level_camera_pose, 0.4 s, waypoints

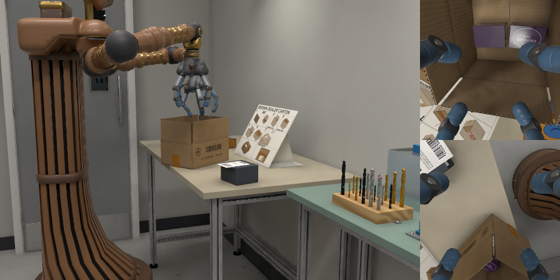R -71 139 1853, 0 100 0, -71 0 70, 132, tips 0 -76 179, 75 0 179, 0 76 179, -75 0 179. L -41 217 2251, 20 97 -15, -98 19 -8, 98, tips 0 59 179, 58 0 179, 0 -59 179, -58 0 179. Base. Camera 467, 0 16 99, 100 0 0
R482535713500600500429500570132t500500500i500500500m500500500r500500500 L490554813520597485402519492098t500500500i500500500m500500500r500500500 B500500500

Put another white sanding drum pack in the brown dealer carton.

Rr499500500 L490544831515598491403517520098t500501500m500501500
